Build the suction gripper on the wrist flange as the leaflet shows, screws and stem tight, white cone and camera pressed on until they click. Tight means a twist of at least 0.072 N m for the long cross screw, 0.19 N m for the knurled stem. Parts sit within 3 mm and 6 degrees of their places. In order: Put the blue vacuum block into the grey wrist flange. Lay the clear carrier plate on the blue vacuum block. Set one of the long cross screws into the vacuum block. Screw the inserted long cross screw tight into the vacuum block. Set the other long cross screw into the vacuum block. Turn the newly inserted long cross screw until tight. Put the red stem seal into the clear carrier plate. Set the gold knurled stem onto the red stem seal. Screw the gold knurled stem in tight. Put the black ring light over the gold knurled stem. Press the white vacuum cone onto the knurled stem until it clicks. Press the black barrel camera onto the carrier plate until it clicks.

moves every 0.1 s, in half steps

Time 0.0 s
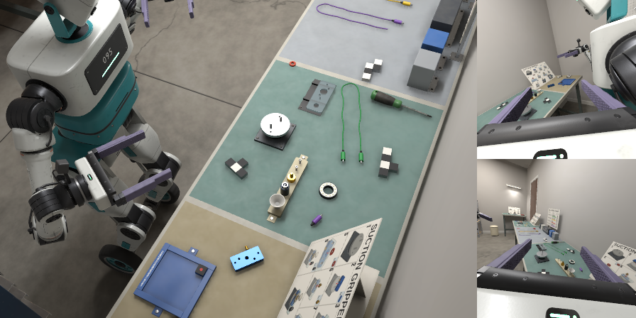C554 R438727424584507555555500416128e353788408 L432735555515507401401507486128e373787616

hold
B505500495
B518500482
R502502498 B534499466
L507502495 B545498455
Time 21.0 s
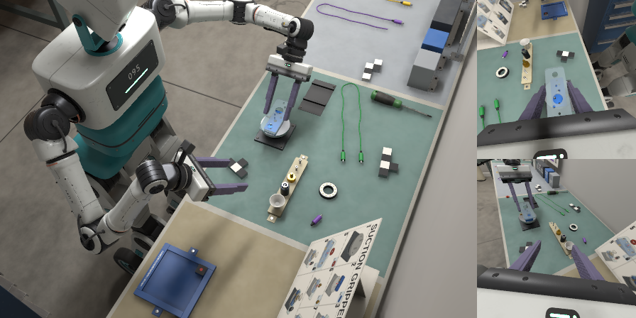C554 R483765431566563541552500415080e391781398 L511785497470576442411500545055e485758591

L490500486
L489502482
L488504477
L489508482500500498500
L494510489
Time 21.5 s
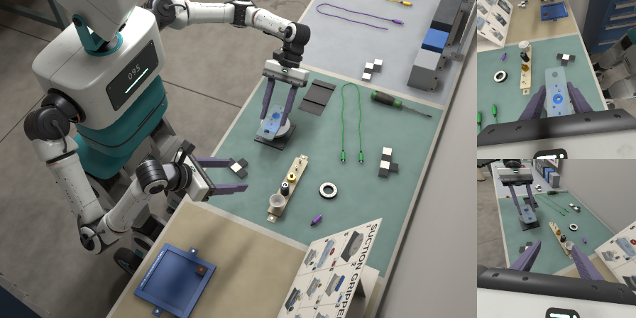C554 R483765431566563541552500415080e391781398 L508787492471576442411500545055e486759589

L497512495
L498512500
L500512500
L500510500
L500506500
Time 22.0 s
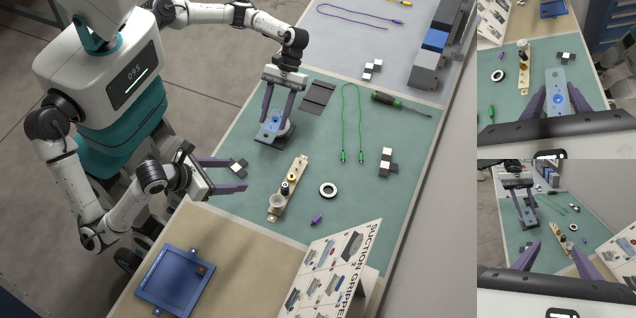C554 R483765431566563541552500415080e391781398 L508790491471576442411500545055e485760589

L500504500
hold
hold
L500502500502500500517
hold
hold
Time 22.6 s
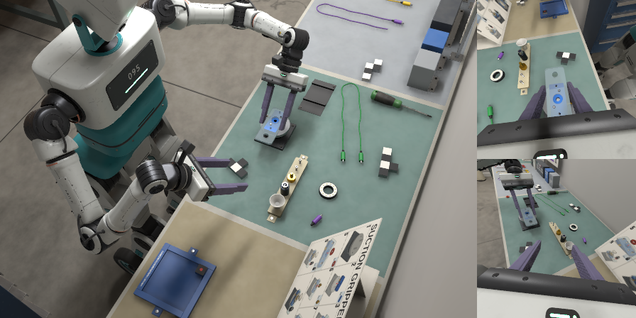C554 R483765431566563541552500415080e391781398 L507790491471576442411500545055e485760589

hold
hold
hold
L500496500
L500490500
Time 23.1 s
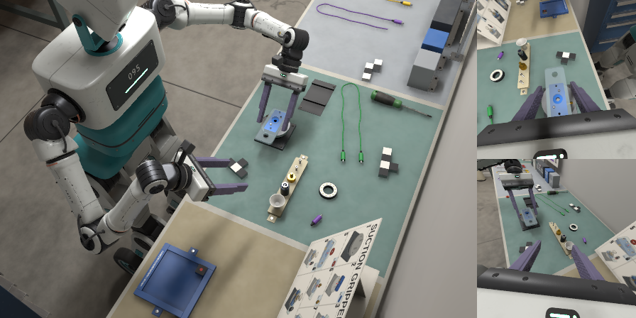C554 R483765431566563541552500415080e391781398 L507790491471576442411500545072e485760589

L500478500
L500466500
L503460496502500498500
L508458491504496499500
L513466482511492498500
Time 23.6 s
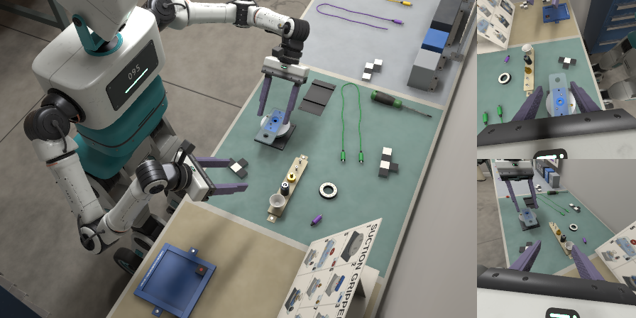C554 R483765431566563541552500415080e391781398 L509780490473578444410500543072e488757586

L522478471519488495500
L527488464523484494500
L532498461526482493500
L532504459528480493500
L532508457528480493500
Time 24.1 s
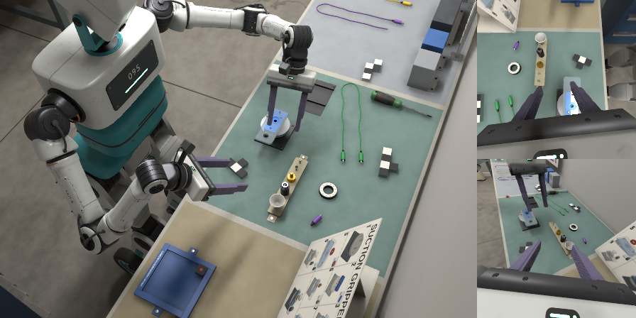C554 R483765431566563541552500415080e392781398 L517778479485591461404495527072e497751568

L532514459528480493500
L532518461528480493500
L529524463528482491500e509468428
L529530467528482491500e505466430
L526532470526482493500e499474431
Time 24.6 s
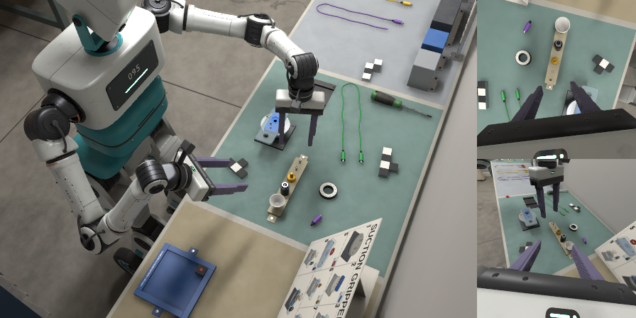C554 R483765431566563541552500415080e392781398 L525785469495599486400496508072e501743546

L521534475524484492500
L518532481520486493500
L512526488513490494500
L505520495507494495500
L503512496
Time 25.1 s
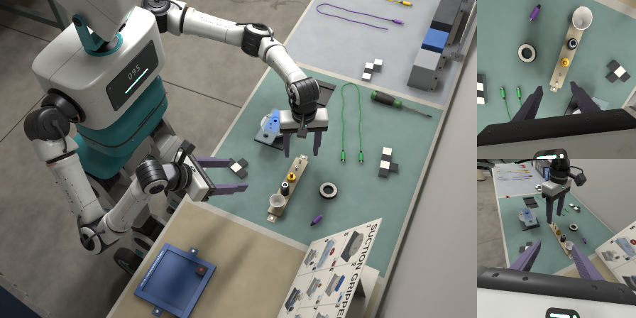C554 R483765431566563541552500415080e392781398 L528792466500600500400500498072e499740533

L500506498
hold
hold
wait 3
L500506500500500500460
L500512500500500500460
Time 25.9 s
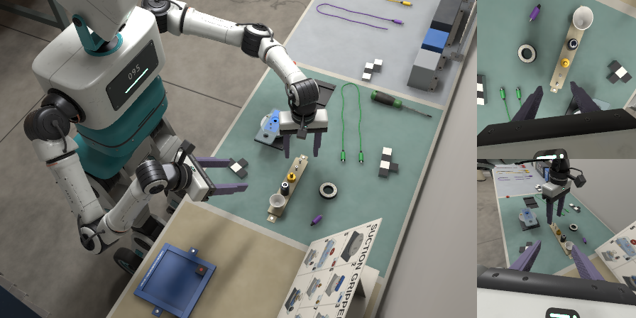C554 R483765431566563541552500415080e391781398 L528793465500600500400500498072e499741533

L498522500500500502460
L498526500500500502460
L500526500500500500476
L500522500
L500514502
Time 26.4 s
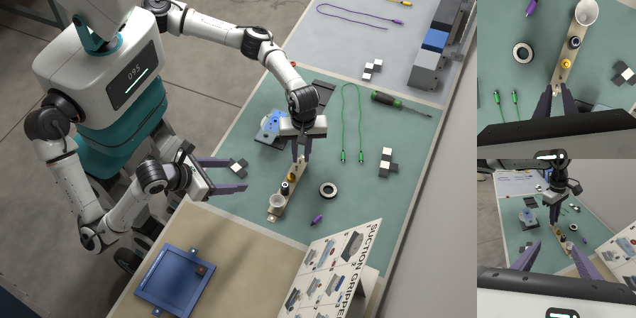C554 R483765431566563541552500415080e392781398 L528800465500600500400500498023e498744533

L500508500
hold
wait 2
L500500500500500500478
L498500500
hold
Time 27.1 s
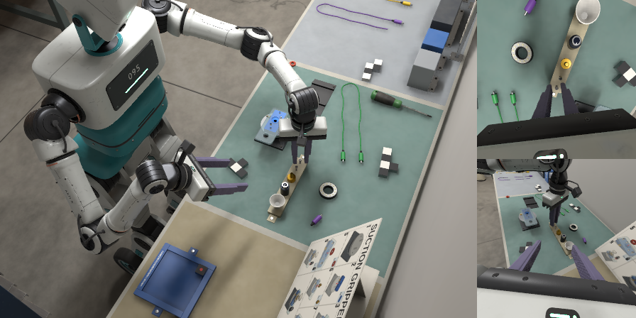C554 R483765431566563541552500415080e392781398 L528801465500600500400500498017e498744534

hold
hold
hold
L500496500
L500490500
L500478500
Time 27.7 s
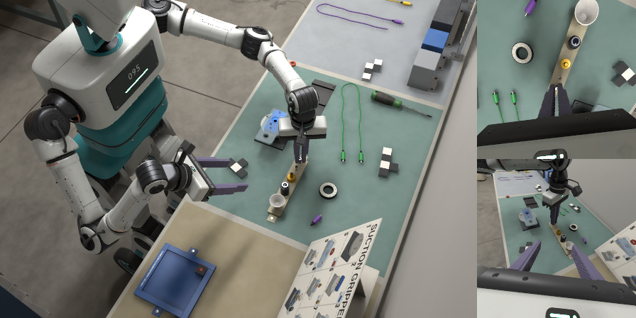C554 R483765431566563541552500415080e392781398 L528799465500600500400500498008e498744534

L500464500
L500454502500498500500
L497448504500496500500
L496450509502490500500e505470507
L495456517502480500500e509462516
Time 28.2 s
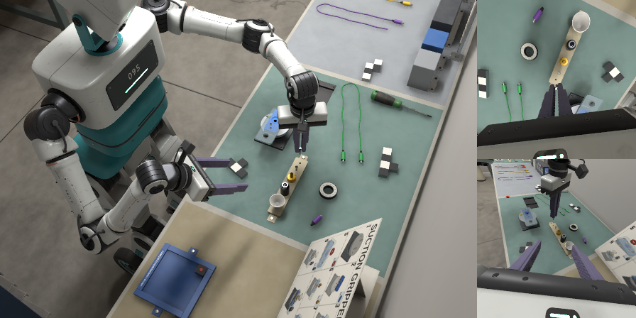C554 R483765431566563541552500415080e391781398 L527786467500600500400500492008e500738534

L493464525500472500500e511468528
L490472531500468502500e509472538
L490478535500464502500e510464547
L489480537500464500500e508468544
L487484538500464502500e506482544
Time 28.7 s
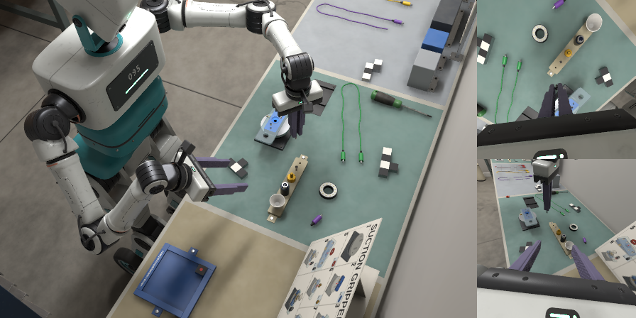C554 R483765431566563541552500415080e392781398 L525779476500600500408500460008e502729545

L487486538500464502500e503488541
L486490540502464500500e500486543
L486490540502462500500e500486543
L486492540500462502500e498490544
Re502500500 L486496540500464502500e498498542
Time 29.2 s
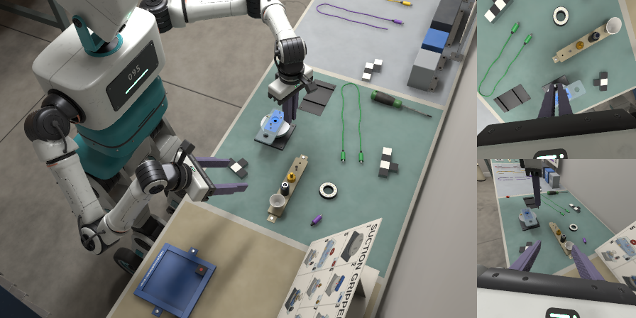C554 R483765431566563541553500415080e392781398 L521777487500600500429500430008e503725557

L486498540500464500500
L486500540500464500500
L486504542502464502500
L486504542502464502500
L487506538500464500500
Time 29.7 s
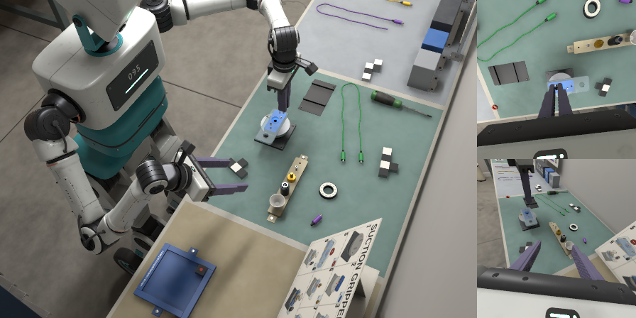C554 R483765431566563541552500415080e392781398 L517777499500600500457500410008e501726569

L487508536500466500500
L491510529500474500500
L494512521500482500500
L496510511502488500500
L499508504
